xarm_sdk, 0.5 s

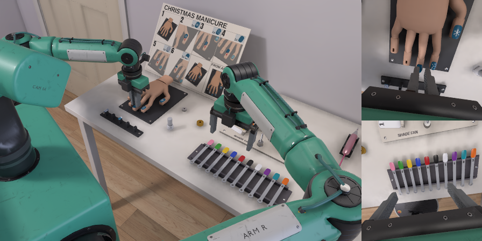R 579 -16 142, 0 1 -100, 28 -96 -1, 110. L 491 385 59, -1 0 -100, 26 -96 0, 12. Base. Camera 63 -448 793, 45 59 -67, 79 -61 0
right.set_servo_cartesian([578.7, -15.9, 141.6, -179.5, -0.1, 16.2])
right.set_gripper_position(850)
left.set_servo_cartesian([491.5, 385.4, 59.5, 179.9, 0.3, 15.3])
left.set_gripper_position(89)
base.move(0.0, 0.0, 0.0)

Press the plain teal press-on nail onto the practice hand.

right.set_servo_cartesian([578.5, -15.9, 141.7, -179.5, -0.1, 16.2])
left.set_servo_cartesian([491.7, 385.6, 60.1, 179.8, 0.4, 15.3])
left.set_gripper_position(32)
base.move(-0.1, 0.0, 0.0)
